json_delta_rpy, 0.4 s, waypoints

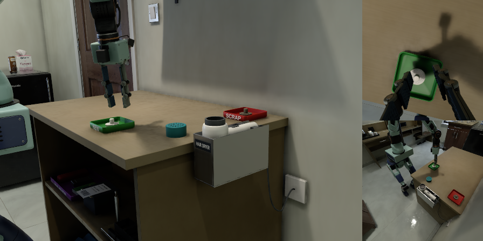R 435 208 89, 11 5 -99, 49 -87 1, 43. Base. Camera -54 -779 271, 58 78 -23, 80 -60 -4

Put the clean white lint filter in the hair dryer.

{"arm": {"position": {"x": -23.9, "y": 12.0, "z": -0.5}, "rotation": {"roll": 0.1, "pitch": 0.6, "yaw": 0.7}}}
